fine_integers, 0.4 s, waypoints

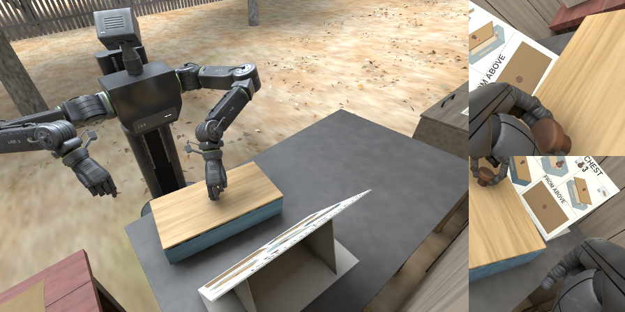R 449 -272 1001, 0 0 -100, 94 34 0, 17, tips 13 19 105, 13 59 105, 6 36 62, -8 33 55, -18 33 50. L 574 -2 906, 3 2 -100, -86 51 -2, 18, tips 13 -23 104, 20 -55 105, 5 -53 104, -8 -36 47, -18 -35 43. Base. Camera 1081 -237 1510, -65 42 -63, 59 81 -8
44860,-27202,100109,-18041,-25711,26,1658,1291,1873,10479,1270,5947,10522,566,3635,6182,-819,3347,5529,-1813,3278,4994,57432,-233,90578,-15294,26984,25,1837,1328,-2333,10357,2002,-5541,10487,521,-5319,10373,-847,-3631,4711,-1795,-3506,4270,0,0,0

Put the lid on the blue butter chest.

44853,-27178,100121,-18106,-25681,45,1653,1291,1834,10423,1261,5925,10521,561,3658,6147,-822,3340,5530,-1798,3279,4999,57364,-202,89993,-15288,26978,15,219,1443,-3719,9964,1842,-4671,10288,500,-4807,10175,-868,-3577,4666,-1758,-3506,4268,21,21,2
